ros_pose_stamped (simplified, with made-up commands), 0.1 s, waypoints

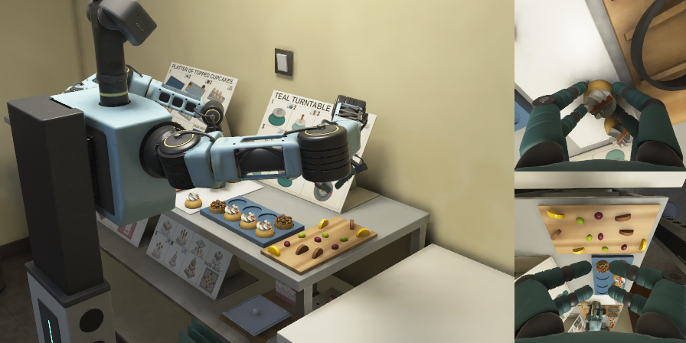R 480 -237 165, 0 28 -96, -100 -1 0, 18, tips 19 -17 109, 19 17 109, -19 17 109, -19 -17 109. L 512 263 26, 0 0 -100, 45 89 0, 32, tips 19 23 131, 19 -25 131, -19 -26 131, -19 23 131. Base. Camera -552 -1180 774, 60 70 -37, 76 -65 -1
right_pose: {position: {x: 0.4800, y: -0.2371, z: 0.1655}, orientation: {x: -0.703, y: 0.697, z: 0.100, w: 0.099}}
right_gripper: {position: 0.0185}
right_thumb: {thumb_x: 0.0186, thumb_y: -0.0172, thumb_z: 0.1086}
right_index: {index_x: 0.0186, index_y: 0.0174, index_z: 0.1087}
right_middle: {middle_x: -0.0186, middle_y: 0.0174, middle_z: 0.1087}
right_ring: {ring_x: -0.0186, ring_y: -0.0174, ring_z: 0.1088}
left_pose: {position: {x: 0.5121, y: 0.2627, z: 0.0262}, orientation: {x: 0.233, y: 0.972, z: 0.000, w: 0.002}}
left_gripper: {position: 0.0317}
left_thumb: {thumb_x: 0.0188, thumb_y: 0.0232, thumb_z: 0.1308}
left_index: {index_x: 0.0186, index_y: -0.0247, index_z: 0.1312}
left_middle: {middle_x: -0.0186, middle_y: -0.0256, middle_z: 0.1310}
left_ring: {ring_x: -0.0186, ring_y: 0.0231, ring_z: 0.1311}
base: {forward: 0.0000, left: 0.0000, turn_left: 0.000}

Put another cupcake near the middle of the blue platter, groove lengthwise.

right_pose: {position: {x: 0.4800, y: -0.2368, z: 0.1656}, orientation: {x: -0.699, y: 0.702, z: 0.098, w: 0.098}}
right_gripper: {position: 0.0187}
right_thumb: {thumb_x: 0.0186, thumb_y: -0.0174, thumb_z: 0.1087}
right_index: {index_x: 0.0186, index_y: 0.0177, index_z: 0.1089}
right_middle: {middle_x: -0.0186, middle_y: 0.0177, middle_z: 0.1089}
right_ring: {ring_x: -0.0186, ring_y: -0.0177, ring_z: 0.1089}
left_pose: {position: {x: 0.5058, y: 0.2298, z: 0.0486}, orientation: {x: 0.240, y: 0.971, z: 0.000, w: 0.002}}
left_gripper: {position: 0.0282}
left_thumb: {thumb_x: 0.0188, thumb_y: 0.0216, thumb_z: 0.1305}
left_index: {index_x: 0.0186, index_y: -0.0218, index_z: 0.1301}
left_middle: {middle_x: -0.0186, middle_y: -0.0230, middle_z: 0.1307}
left_ring: {ring_x: -0.0186, ring_y: 0.0186, ring_z: 0.1302}
base: {forward: 0.0009, left: -0.0008, turn_left: 0.001}
